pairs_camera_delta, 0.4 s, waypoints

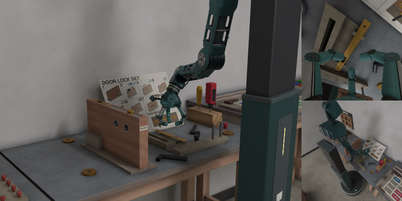R 92 114 1775, 1 97 23, 78 -15 60, 42, tips 0 -29 137, 25 15 136, -25 15 137. Base. Camera 592, 0 -97 -23

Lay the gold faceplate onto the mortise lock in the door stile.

position x=+1 y=+52 z=+10 rotation rx=+0.0 ry=-0.1 rz=+0.5 grip=+1 thumb thumb_x=+0 thumb_y=+0 thumb_z=+0 index index_x=+0 index_y=+0 index_z=+0 middle middle_x=+0 middle_y=+0 middle_z=+0 | base forward=+0 left=+0 turn_left=+0.0
